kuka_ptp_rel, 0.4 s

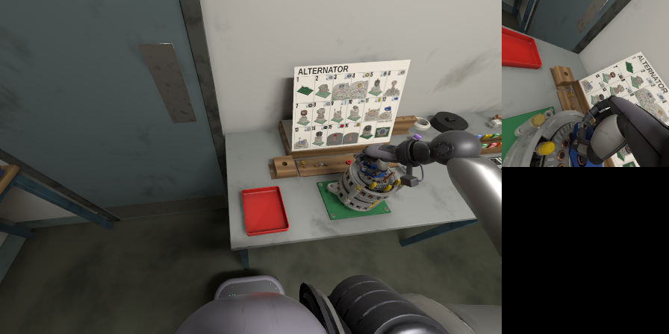R joints 122 106 68 112 -82 -68 -21, 399 -376 167, -1 -1 -100, 89 46 -1, 3, tips 14 28 90, 16 50 91, 6 37 56, -9 34 51. Torso joints 811. Base. Head -6 54. Camera 121 -9 614, 58 -6 -81, -10 -100 0

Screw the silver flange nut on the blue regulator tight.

PTP_REL {A1 -2.40, A2 0.12, A3 1.43, A4 7.73, A5 -17.43, A6 -3.17, A7 32.06}
GRIP(0.0)
SET_thumb({thumb_x -1.9, thumb_y -6.1, thumb_z 2.9})
SET_index({index_x -1.0, index_y 5.6, index_z 3.1})
SET_middle({middle_x 0.0, middle_y 0.1, middle_z 0.0})
SET_ring({ring_x 0.0, ring_y 0.2, ring_z 0.6})
